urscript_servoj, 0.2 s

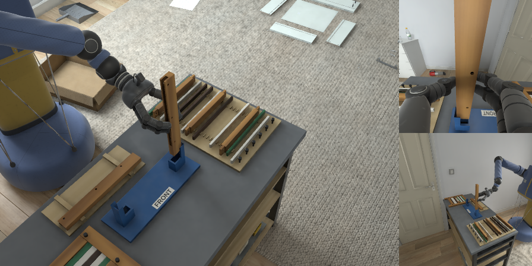R joints 117 -4 -124 87 -36 -41 -107, 1015 283 249, 91 27 -33, 28 -96 -1, 34, tips 0 -28 176, 15 28 178, -15 28 178. Torso joints 531. Base. Camera 1765 -134 1189, -53 37 -76, 60 80 -2
servoj([2.0366, -0.0758, -2.1685, 1.5113, -0.6369, -0.7154, -1.8722])
rq_move(199)
set_thumb([0.000, -0.028, 0.176])
set_index([0.015, 0.028, 0.178])
set_middle([-0.015, 0.028, 0.178])
set_torso([0.531])
set_base([0.000, 0.000, 0.0000])

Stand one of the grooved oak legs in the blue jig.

servoj([2.0040, -0.0717, -2.1779, 1.5079, -0.6042, -0.7325, -1.8868])
rq_move(224)
set_thumb([0.000, -0.004, 0.167])
set_index([0.015, 0.008, 0.172])
set_middle([-0.015, 0.009, 0.172])
set_base([0.000, 0.000, -0.0004])
